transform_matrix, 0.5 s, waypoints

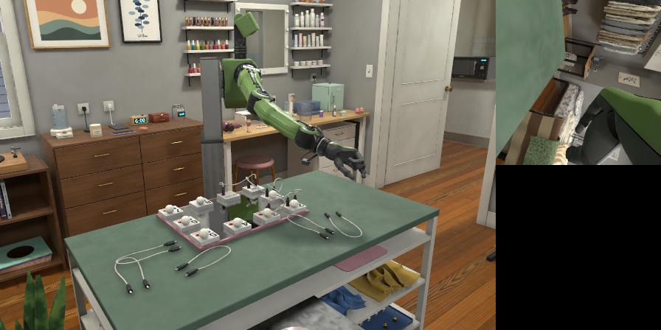R 341 -886 1003, 17 -89 -41, 98 19 -2, 12, tips 16 27 125, 15 66 125, 7 43 74, -10 40 66. Base. Camera -128 -2048 1415, 9 95 -29, 99 -10 -2
matrix: -0.101 0.981 0.168 0.341 0.403 0.194 -0.894 -0.886 -0.910 -0.023 -0.415 1.003; gripper: 0.012; thumb: 0.016 0.027 0.125; index: 0.015 0.066 0.125; middle: 0.007 0.043 0.074; ring: -0.010 0.040 0.066
base: 0.000 0.000 0.000

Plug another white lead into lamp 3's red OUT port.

matrix: -0.098 0.994 0.048 0.301 0.647 0.100 -0.756 -0.830 -0.756 -0.043 -0.653 0.896; gripper: 0.013; thumb: 0.016 0.027 0.124; ring: -0.010 0.040 0.065
